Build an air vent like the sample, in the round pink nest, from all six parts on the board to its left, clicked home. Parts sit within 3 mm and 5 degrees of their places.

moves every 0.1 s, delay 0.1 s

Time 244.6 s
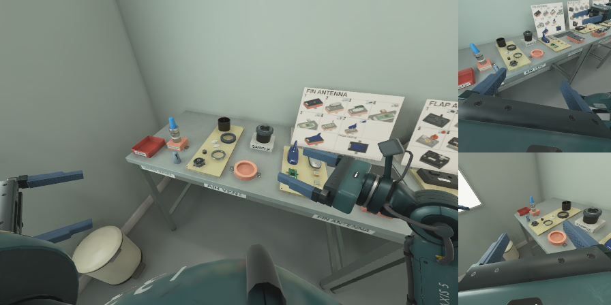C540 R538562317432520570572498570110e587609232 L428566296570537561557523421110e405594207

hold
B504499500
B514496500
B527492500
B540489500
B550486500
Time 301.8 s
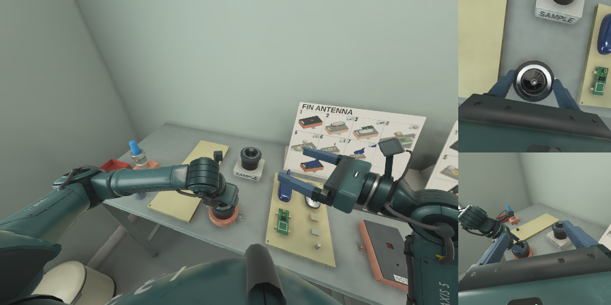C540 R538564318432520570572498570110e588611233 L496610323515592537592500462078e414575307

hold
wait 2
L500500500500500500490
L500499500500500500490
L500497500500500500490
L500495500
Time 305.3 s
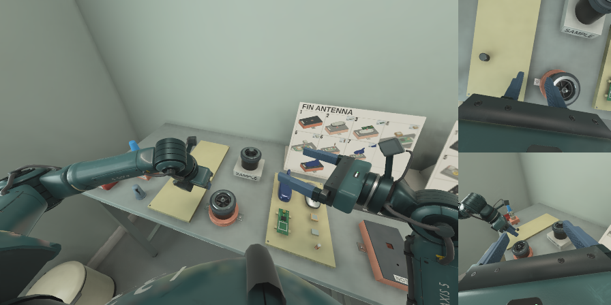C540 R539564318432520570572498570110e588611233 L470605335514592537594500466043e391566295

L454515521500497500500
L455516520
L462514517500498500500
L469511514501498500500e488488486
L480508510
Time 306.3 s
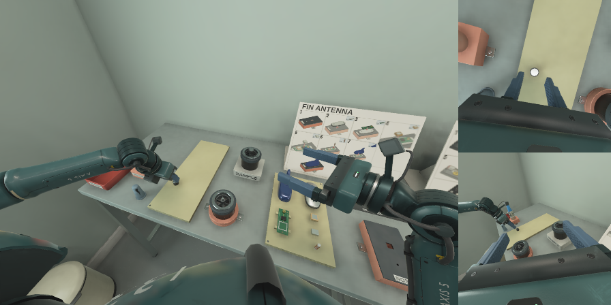C540 R538564318432520570572498570110e588611233 L445614347512592538596500471043e378558281

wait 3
L501505501500500500490
L502510503
L503517506
L503521508
L503519507
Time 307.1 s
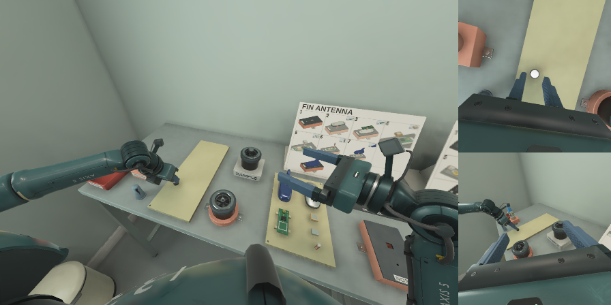C540 R538564318432520570572498570110e588611233 L446621349512592538596500471033e380561283

L502513504
L501506502
hold
hold
L500499500500500500466
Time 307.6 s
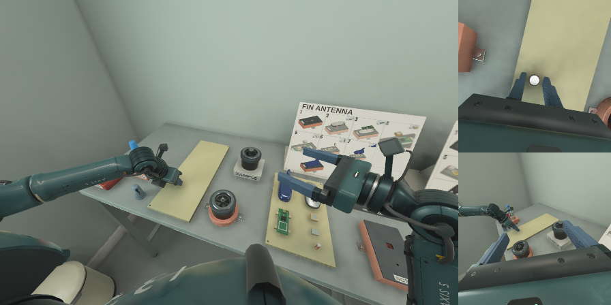C540 R538564318432520570572498570110e588611233 L447624350512592538596500471033e381563284

hold
hold
hold
hold
hold
L500494500
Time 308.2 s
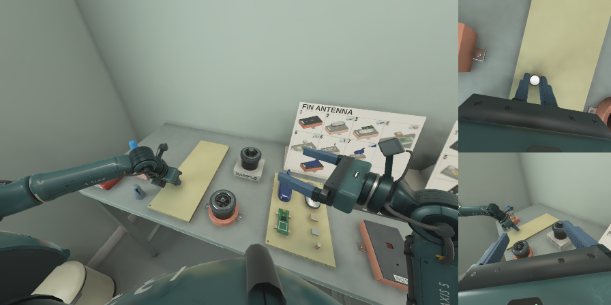C540 R538564318432520570572498570110e588611233 L447624350512592538596500471021e381563284

L500486500
L503475499
L507469496
L518471489
L529479482
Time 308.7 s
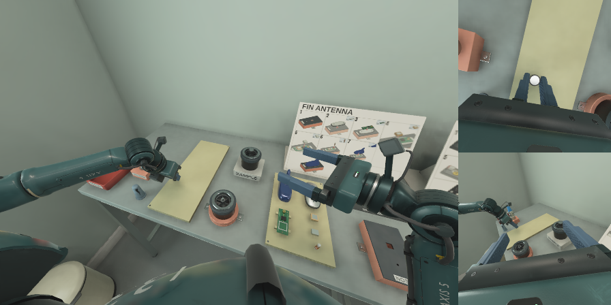C540 R538564318432520570572498570110e588611233 L449613349512592538596500471021e381560285

L539485478
L545488475
L547490473
L547491472e533512528
L547492473
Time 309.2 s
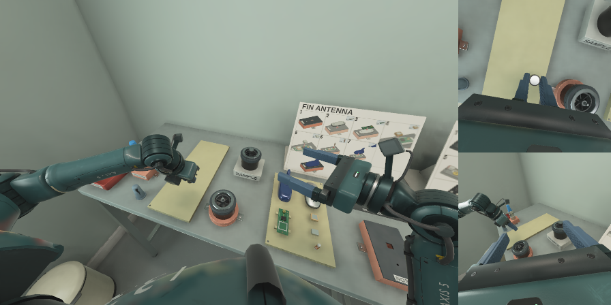C540 R538564318432520570572498570110e588611233 L473605335512592538596500471021e394567298

L547494473
L542497476
L534499480
L524500486e526503512
L514501492e515498508
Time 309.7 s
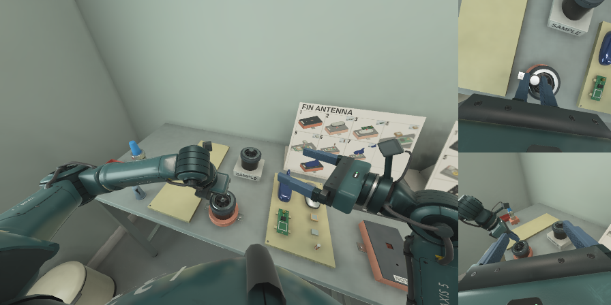C540 R538564318432520570572498570110e587611233 L492603323512592538596500471021e414573308

L507501496e507494506
L504500498e503494504
Le501496502
hold
hold
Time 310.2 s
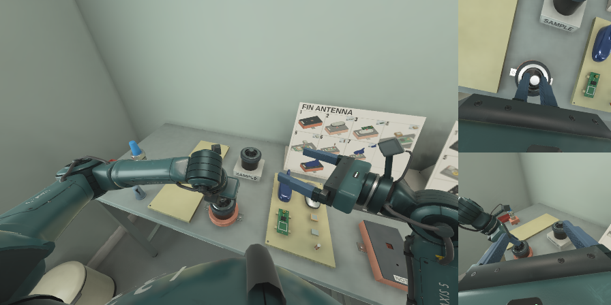C540 R538564318432520570572498570110e587611233 L495603322512592538596500471021e416571310

hold
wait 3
L500502499
L500504499
L500505499
L499505500
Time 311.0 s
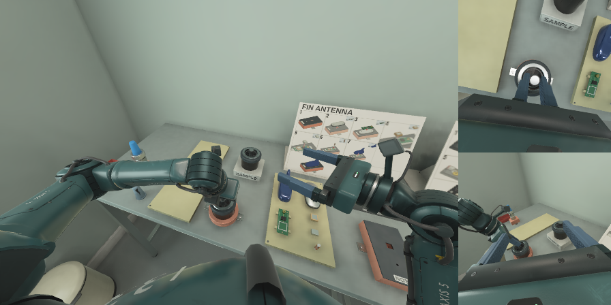C540 R538564318432520570572498570110e587611233 L495605322512592538596500471021e416571310

L499506500
L500506500
L501507500
L500507500500500501500
L500505500
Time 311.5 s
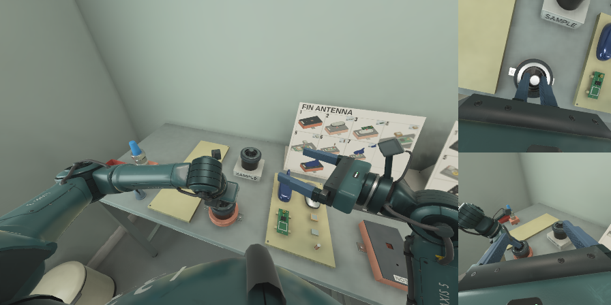C540 R538564318432520570572498570110e587611233 L495608322512592538596500471021e415573309

hold
hold
L500504500
L500507500
L500509500
L499512500
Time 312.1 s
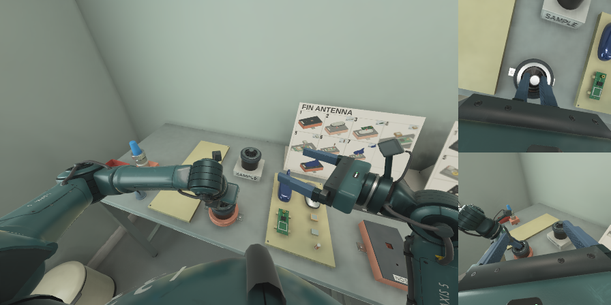C540 R538564318432520570572498570110e588611233 L496609322512591539596500471021e416573309

hold
hold
L499508500
L499505500
L500501500
L500496500
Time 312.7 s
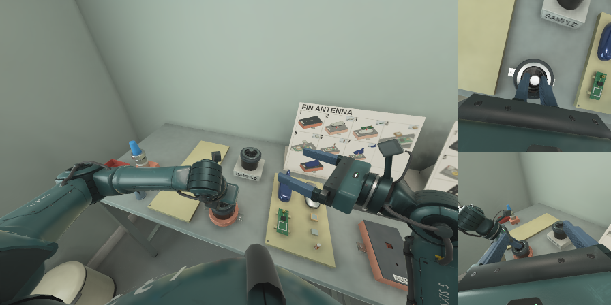C540 R538564318432520570572498570110e587612233 L495609322512591539596500471021e415573309

L500494500
L500494500
L500496500
hold
hold
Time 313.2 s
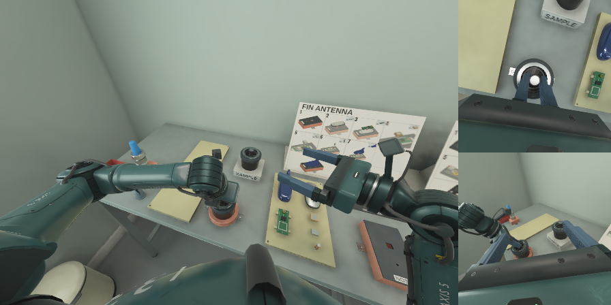C540 R538564318432520570572498570110e587611233 L495607321512592538596500471021e416572309

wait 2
L500502500
L499505500
L499505500
L500503500
hold
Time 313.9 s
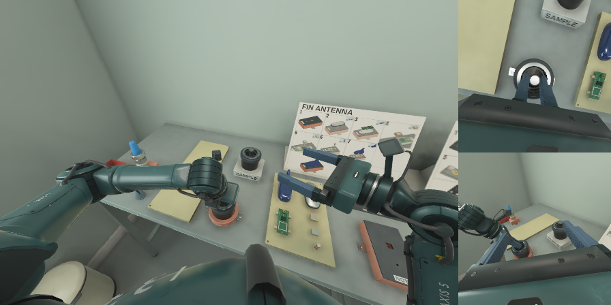C540 R538564318432520570572498570110e587611233 L495608322512592538596500471021e415573309

hold
hold
L499500500500500500510
L499500500500500500509
hold
hold
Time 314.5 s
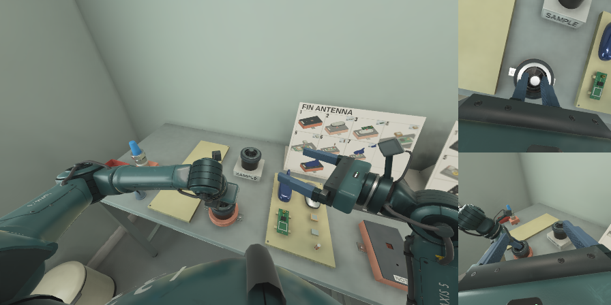C540 R538564318432520570572498570110e587611233 L495609322512592538596500471030e415573309

L500497500500500500470
L500492499
L500484498500500500540
L500473495500500500540e502478511
L498464491500500500540e501462516
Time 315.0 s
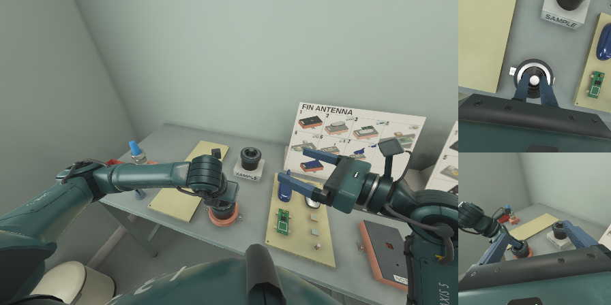C540 R538564318432520570572498570110e587611233 L495604321512592538596500471032e416568311

L496460487500500500540e499451516
L495463485500500500532e499452512
L496469487e501462507
L498478490e502472504
L499487494e501480502
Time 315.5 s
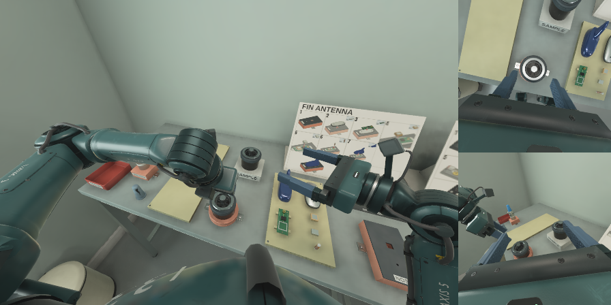C540 R538564318432520570572498570110e587611233 L493585315512591539596500471076e416547317

L499493497e498486501
L499496499e498489500
L500498499e500492500
hold
hold
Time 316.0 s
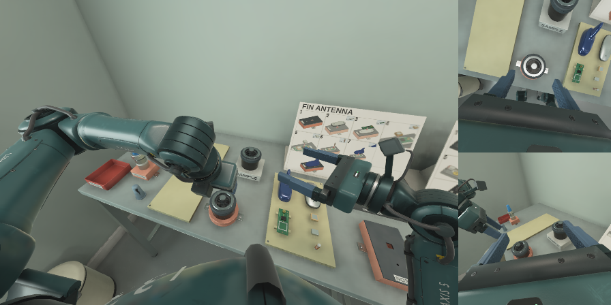C540 R538564318432520570572498570110e588611233 L493582313512592538596500471077e416542317

hold
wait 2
L500504501500500500525
L501509502
L501518504
L501526506
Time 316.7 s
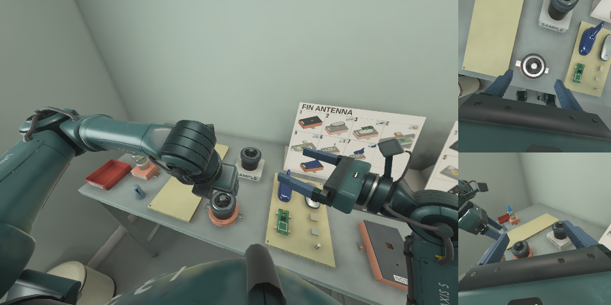C540 R538564318432520570572498570110e587611233 L493585314512592538596500471094e416544317

L501535508
L502539508
L502537509
L503532509
L503528510e500510498
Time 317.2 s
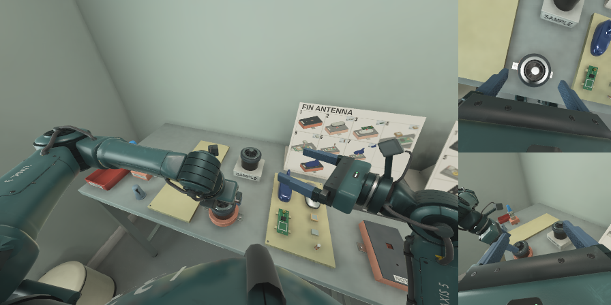C540 R539564318432520570572498570110e588611233 L494603318511592538596500470102e415555315

L502525509
L502517507
L501511504
L501505502
hold
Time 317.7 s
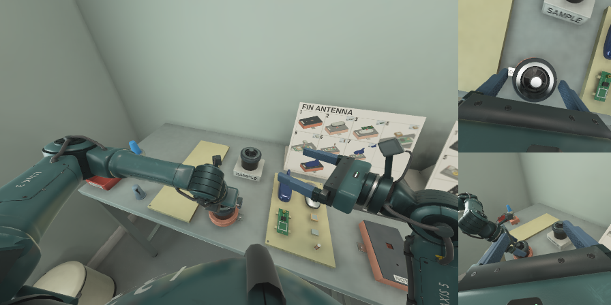C540 R538564318432520570572498570110e588611233 L495613322512592538596500470102e415558314

L500500500
L500500500500500500472
hold
hold
hold
hold
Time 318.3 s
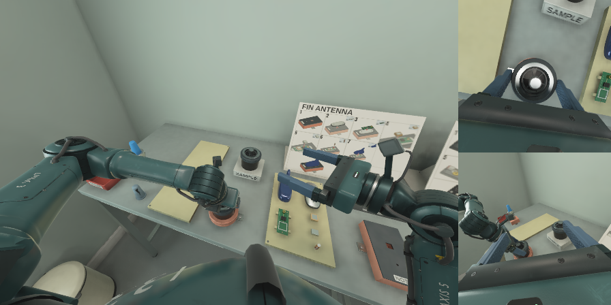C540 R539564318432520570572498570110e587611233 L495613322512592538596500470087e415558314

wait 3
L499500500500498500500
L499500500500496500500
L499500500500494500500
L500500500500494501500
L500500499500496501500
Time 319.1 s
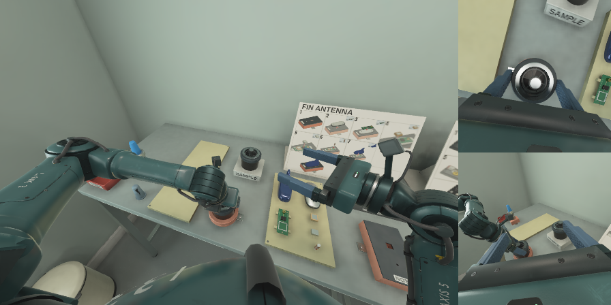C540 R538564318432520570572498570110e587611233 L495613322509592539597500477087e416559315

L499500499500497500500
L499500500
hold
hold
L500500500500500500513
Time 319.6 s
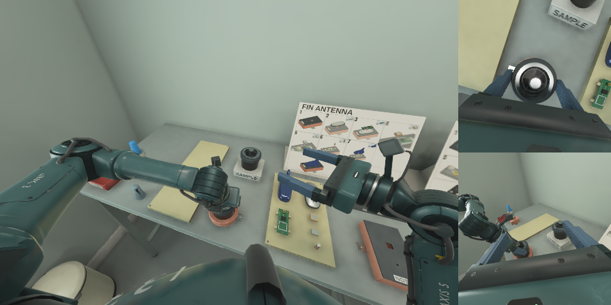C540 R538564318432520570572498570110e587611233 L495613322508592539598500480087e417559315

hold
hold
hold
L500497500
L500491500
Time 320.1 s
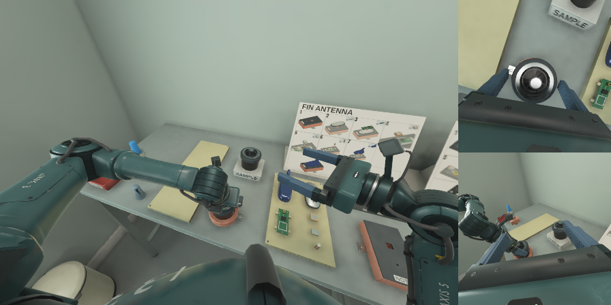C540 R538564318432520570572498570110e587611233 L495612322508592539598500480100e417559315

L499481498
L499469495
L498460491
L496454486e502475505
L495456485e504474504
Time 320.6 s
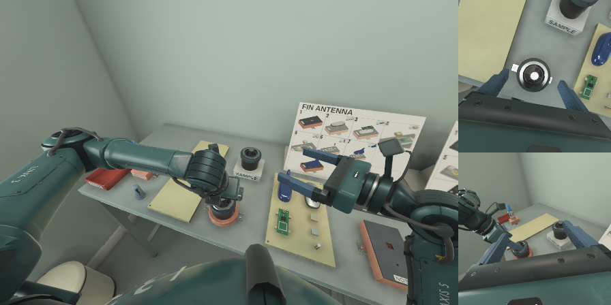C540 R538564318432520570572498570110e588611233 L494596318508591539598500480100e417551317

L496464487e504476503
Re500500501 L497473491e502476502
L498483494499500500500e501479501
L499491497e499487500
L500495498
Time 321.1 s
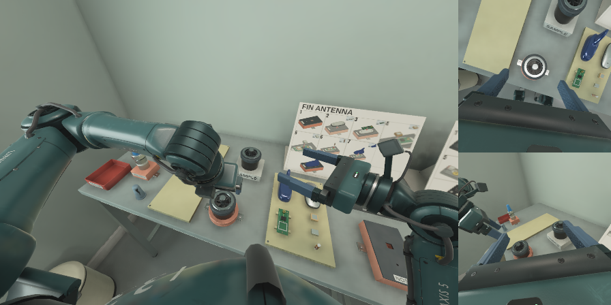C540 R538564318432520570572498570110e587611233 L492583313508592539598500480100e417540318

L500498499
hold
hold
hold
hold
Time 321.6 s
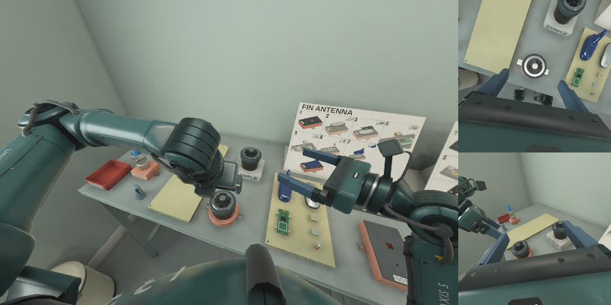C540 R538564318432520570572498570110e587611233 L492583313508592539598500480100e417540318

hold
hold
hold
hold
hold
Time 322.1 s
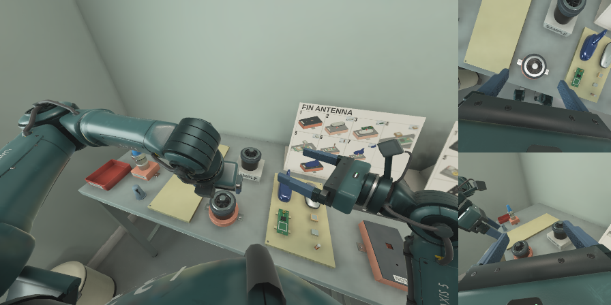C540 R538564318432520570572498570110e587611233 L492583313508592539598500480100e417540318

done
